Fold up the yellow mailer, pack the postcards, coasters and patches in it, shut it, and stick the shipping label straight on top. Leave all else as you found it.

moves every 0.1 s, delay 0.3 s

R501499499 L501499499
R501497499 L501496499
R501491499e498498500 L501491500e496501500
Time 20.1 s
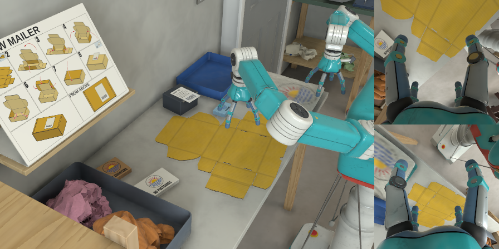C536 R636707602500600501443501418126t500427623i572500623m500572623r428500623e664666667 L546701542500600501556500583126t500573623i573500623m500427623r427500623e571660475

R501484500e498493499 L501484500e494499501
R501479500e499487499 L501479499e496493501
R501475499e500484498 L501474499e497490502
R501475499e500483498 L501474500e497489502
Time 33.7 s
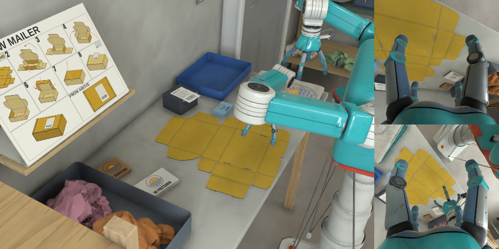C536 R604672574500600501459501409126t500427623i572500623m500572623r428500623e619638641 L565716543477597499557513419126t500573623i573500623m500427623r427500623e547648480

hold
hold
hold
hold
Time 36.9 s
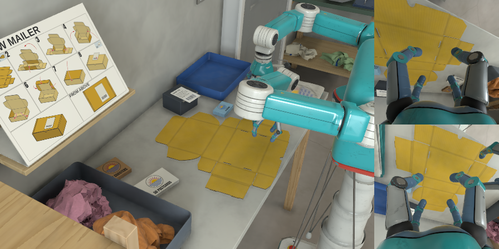C536 R569707589501600500419501441070t500458623i541500623m500541623r459500623e617655643 L571723550477597497558511419076t500545623i544500623m500456623r456500623e548653491

R488549502500510501500 L516519520
R496549500 L516520520
R499543500 L516520517501500501500
R501538499 L517522509
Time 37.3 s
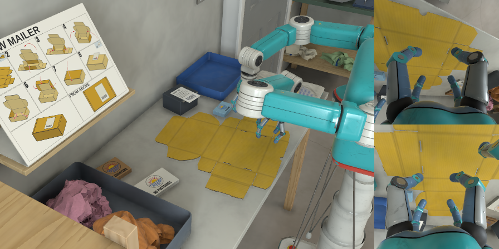C536 R559729591501600500408500461070t500458623i541500623m500541623r459500623e614665638 L577732558477597497558511419076t500545623i544500623m500456623r456500623e551658501

R501527499 L517523501
R501511499 L517525495
L513520495
R501498500 L507509497
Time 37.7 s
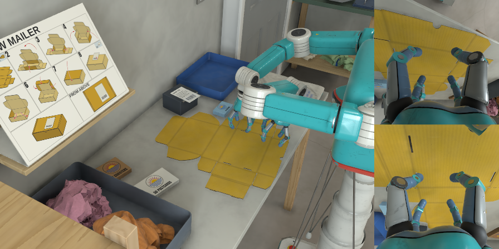C536 R559746591500600500407500463070t500458623i541500623m500541623r459500623e613677635 L583740564477597497558512419076t500545623i544500623m500456623r456500623e555666510

hold
hold
hold
hold
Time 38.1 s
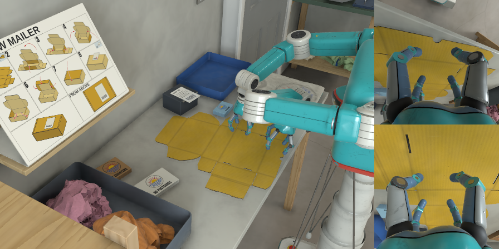C536 R559749591500600500407500463070t500458623i541500623m500541623r459500623e614679634 L588749563477597497558512419076t500545623i544500623m500456623r456500623e557672512

R501498499
R501497499
R501497499
hold
